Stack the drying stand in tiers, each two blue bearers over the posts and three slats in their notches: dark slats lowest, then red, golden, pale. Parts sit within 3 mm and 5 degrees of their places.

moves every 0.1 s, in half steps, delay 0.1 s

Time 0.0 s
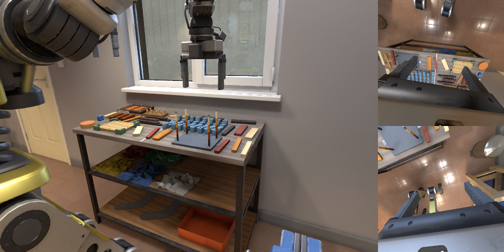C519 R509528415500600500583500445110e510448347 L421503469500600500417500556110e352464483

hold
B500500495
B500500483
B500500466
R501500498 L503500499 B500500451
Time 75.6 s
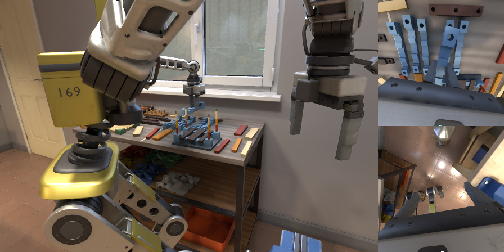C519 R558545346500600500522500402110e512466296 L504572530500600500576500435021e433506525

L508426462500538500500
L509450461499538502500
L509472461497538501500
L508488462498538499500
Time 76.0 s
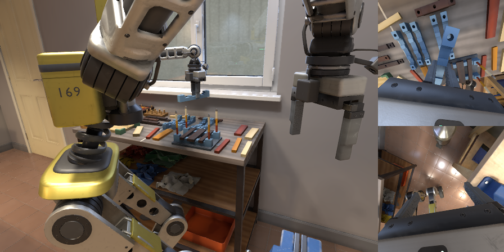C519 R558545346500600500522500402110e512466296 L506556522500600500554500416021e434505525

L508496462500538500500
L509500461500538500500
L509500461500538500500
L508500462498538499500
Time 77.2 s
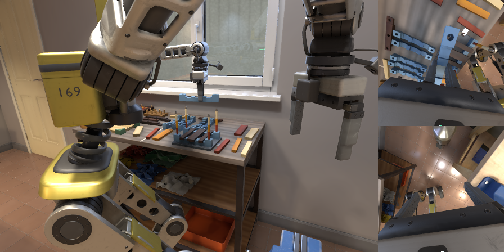C519 R558545346500600500522500402110e512466296 L511555497500600500471500404021e445506526

L504510478498522499500
L503514488498512499500
L502514494500506500500
L501508498
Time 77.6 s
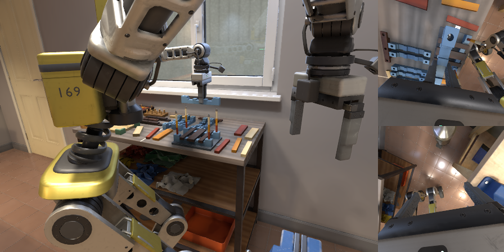C519 R558545346500600500522500402110e512466296 L512557492500600499455500410021e448506526

L500504500
hold
hold
hold
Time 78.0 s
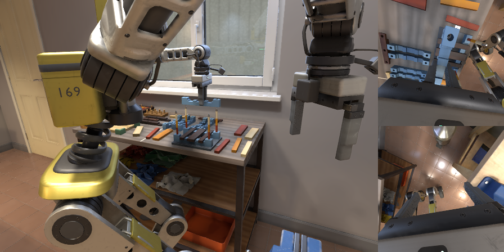C519 R558545346500600500522500402110e512466296 L512558492500600500455500411021e448506526

L499504497
L499510497
L499520497
L500530500
L500546500
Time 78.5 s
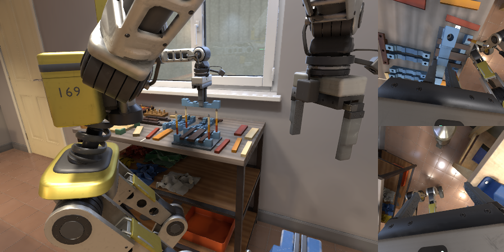C519 R558545346500600500522500402110e512466296 L512561492500600500455500411021e448507526

L500560500
L500570500
L500572500
L500570500
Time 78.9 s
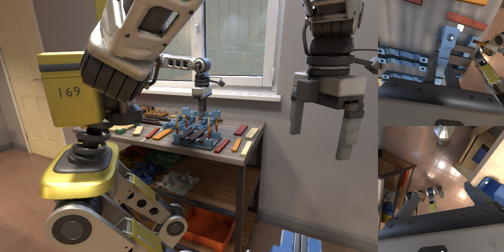C519 R558545346500600500522500402110e512466296 L512573492500600500455500411021e449509526

L500562500
L500544500
L500524500
hold
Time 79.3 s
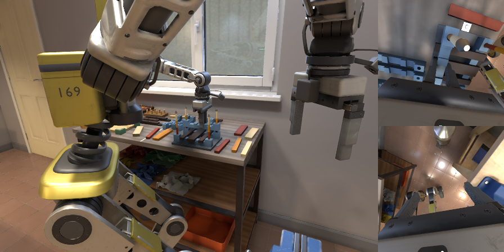C519 R558545346500600500522500402110e512466296 L512586492500600500455500411021e451513525

hold
L500500500
hold
L500500500502500501513
hold
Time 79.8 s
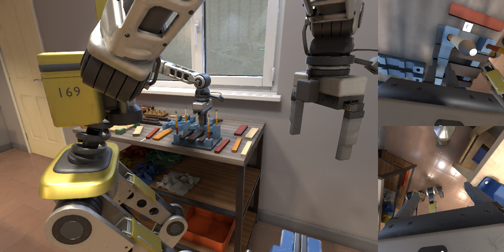C519 R558545346500600500522500402110e512466296 L512588492500600500455500411021e451513525

L500498500
L500490500
L499478502
L499464504500498500500
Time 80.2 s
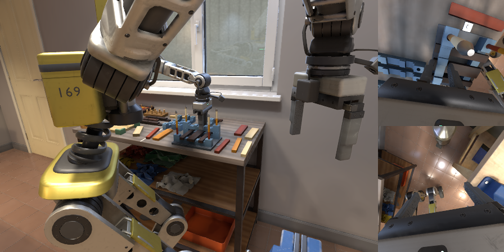C519 R558545346500600500522500402110e512466296 L512587492500600500455500411034e452513525

L498452506499496502500
L495452513499488502500
L491464522501480503494
L488482532502472505500
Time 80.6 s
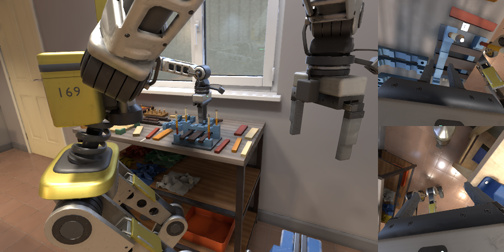C519 R558545346500600500522500402110e512466296 L512578493499600500458500409034e449511525

L485496537502468505500
L486504542502466505500
L486508542502464507500
L484510541500464506500
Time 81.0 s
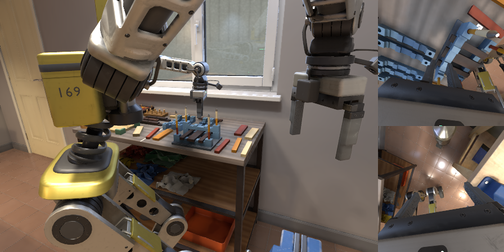C519 R558545346500600500522500402110e512466296 L509576501496600501480500402028e445509526

L484510541500464506500
L484508541500464506500
L484508541500462506500
L484508541500464506500
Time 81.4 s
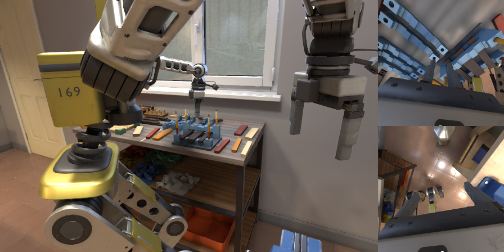C519 R558545346500600500522500402110e512466296 L506577509491600499504499400028e441509525

L485508539500464506500
L485508539500464506500
L485508539500464506500
L486508540498464506500
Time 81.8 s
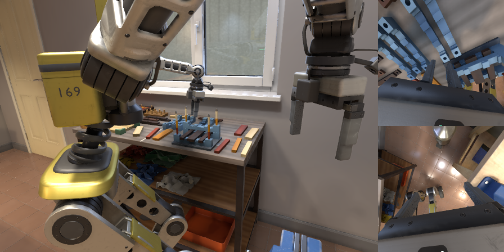C519 R558545346500600500522500402110e512466296 L502579518487599495535500406028e439508525

L486508540498464506500
L486508540498464506500
L485508539497464503500
L485508539497464503500
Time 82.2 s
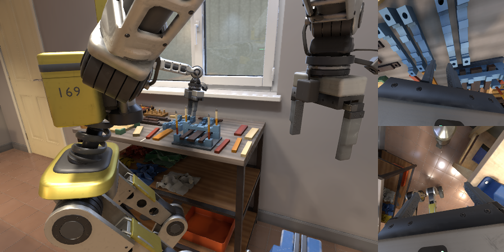C519 R558545346500600500522500402110e512466296 L499581527485598489559500419028e438508525

L486508540496464505500
L487510538496464505500
L488510536497466503500
L489512532497470503500
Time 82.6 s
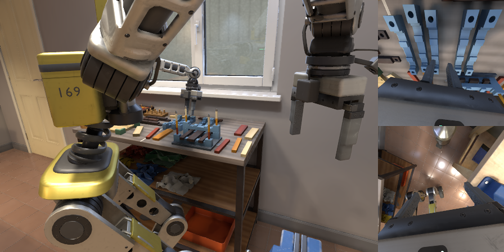C519 R558545346500600500522500402110e512466296 L496583535486597482578500438028e438508525

L492516527497476503500
L493520517499484502500
L496518509500492500500
L501512503
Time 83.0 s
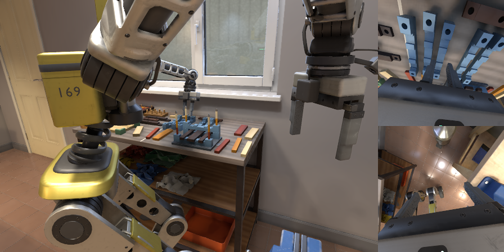C519 R558545346500600500522500402110e512466296 L494586541488597477588500453028e439509525

L500506500
hold
hold
hold
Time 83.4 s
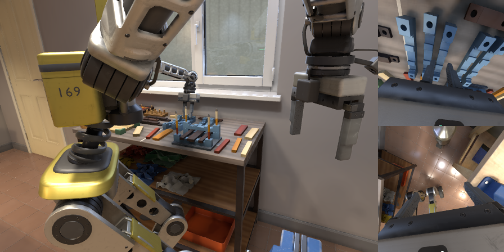C519 R558545346500600500522500402110e512466296 L494588541488597477589500454028e439510525

L500512500
L500526500
L500538500
L499540502
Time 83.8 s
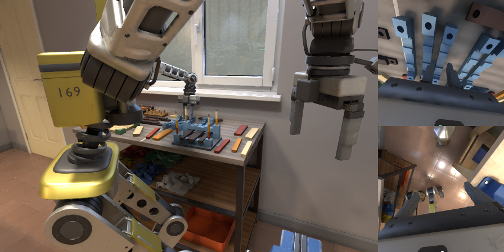C519 R558545346500600500522500402110e512466296 L494592541488597477589500454028e440510525

L499532502
L500520500
hold
L500502500
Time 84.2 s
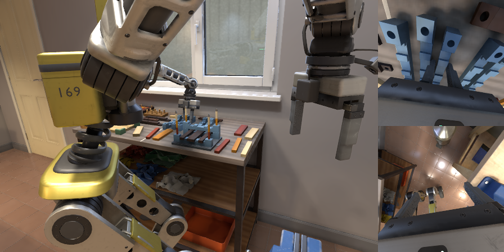C519 R558545346500600500522500402110e512466296 L493598542488597477589500454028e442512525

L502500501500500500472
hold
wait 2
L500498500
L500490500
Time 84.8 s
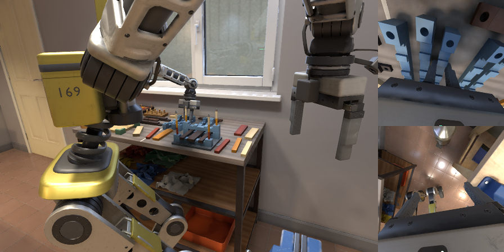C519 R558545346500600500522500402110e512466296 L494598542488597477589500454021e442512525

L501476498
L500454494500504500500
L501434487500508500500
L501418475500516500500
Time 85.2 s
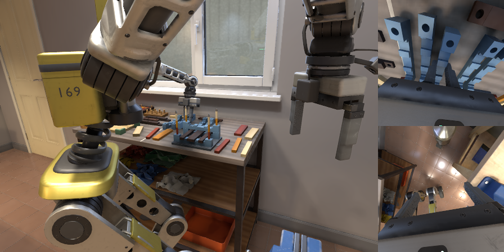C519 R558545346500600500522500402110e512466296 L494593541488597477588500453021e440511525

L502412462499524502500
L504410452499530502500
L506414446497534501500
L506418442498536499500
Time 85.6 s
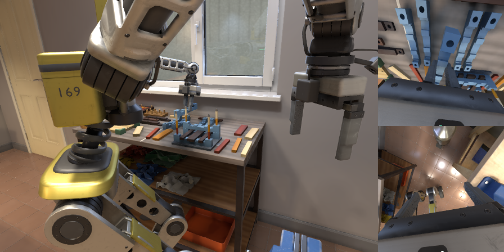C519 R558545346500600500522500402110e512466296 L494574534484597480579500439021e435507525

L506422442498536499500
L506436442499536502500
L508454443499536502500
L508474443498538499500
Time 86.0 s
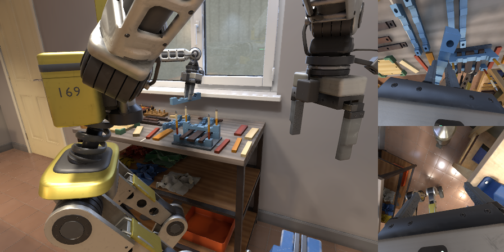C519 R558545346500600500522500402110e512466296 L495558521479597485560500420021e435506525

L507488445498536499500
L508496443499536502500
L508500443499536502500
L505500444500536500500
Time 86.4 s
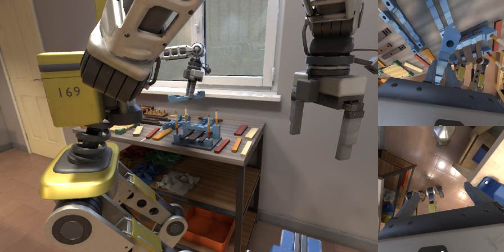C519 R558545346500600500522500402110e512466296 L497554509476597491536500407021e439507525

L505500444498536499500
L508500443498536499500
L508500443500536500500e543502500
L507500445500536500500e544500498
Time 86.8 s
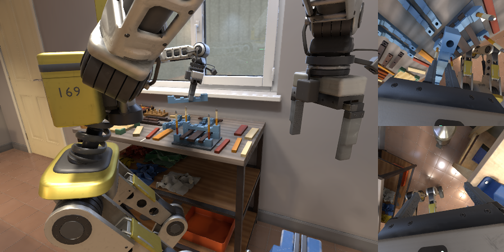C519 R558545346500600500522500402110e512466296 L499554497474597497509500400021e446508526

L509498445500536500500e549502496
L508500443499536502500
L508500443499536502500
L506500446498536499500
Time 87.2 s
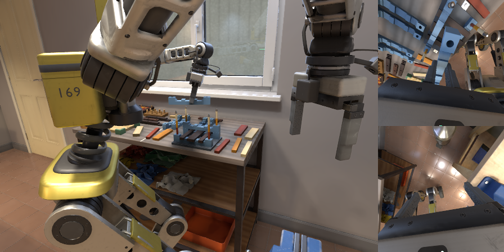C519 R558545346500600500522500402110e512466296 L500554485474597505482500402021e457509525

L506502451498532499500
L505508459500526500500e544500487
L505512470500518500500e532492491
L504512484500510500500e517492496
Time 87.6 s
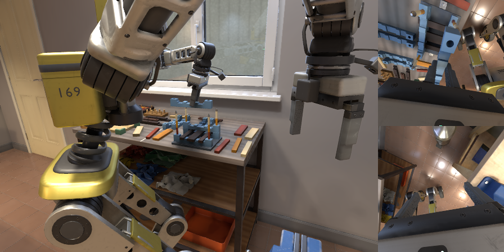C519 R558545346500600500522500402110e512466296 L501555475476597510461500408021e468510522

L501512492500504500500
L501508498500502500500
hold
L500500500
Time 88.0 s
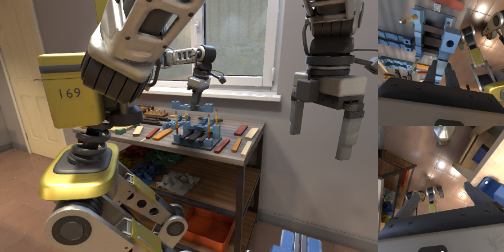C519 R558545346500600500522500402110e512466296 L502558472477597512454500411021e470509522

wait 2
L500504500
L498512499
L498522499
L500530500
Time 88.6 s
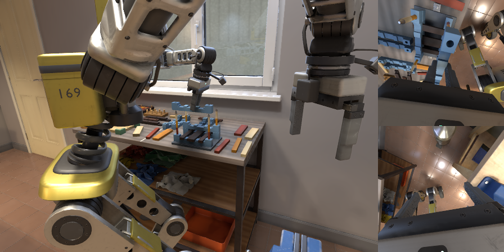C519 R558545346500600500522500402110e512466296 L502559472477597512454500411021e470510522

L500546500
L500560500
L499570502
L500572500
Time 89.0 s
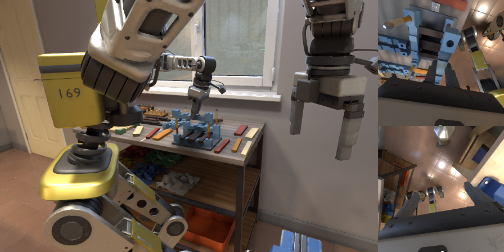C519 R558545346500600500522500402110e512466296 L502569472477596512454500411021e470514521

L500570500
L500562500
L500542500
L500522500
